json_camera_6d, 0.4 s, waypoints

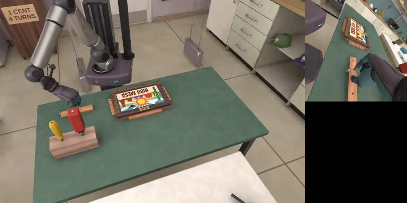R -398 14 1060, 1 69 73, 100 3 -4, 8, tips 15 30 125, 16 63 125, 6 44 74, -10 40 66, -22 39 60. Base. Camera 1675, 0 -69 -73
{"arm": {"position": [-0.398, 0.014, 1.060], "rotation": [0.054, -0.725, 0.686, 0.999, 0.035, -0.042], "gripper": 0.008, "thumb": [0.015, 0.030, 0.125], "index": [0.016, 0.063, 0.125], "middle": [0.006, 0.044, 0.074], "ring": [-0.010, 0.040, 0.066], "little": [-0.022, 0.039, 0.060]}, "base": [0.000, 0.000, 0.000]}

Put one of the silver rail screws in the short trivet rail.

{"arm": {"position": [-0.389, 0.016, 1.087], "rotation": [0.052, -0.725, 0.687, 0.999, 0.033, -0.040], "gripper": 0.008, "thumb": [0.015, 0.030, 0.124], "index": [0.015, 0.063, 0.125], "middle": [0.006, 0.044, 0.075], "ring": [-0.010, 0.039, 0.066], "little": [-0.021, 0.039, 0.060]}, "base": [0.000, 0.000, 0.000]}
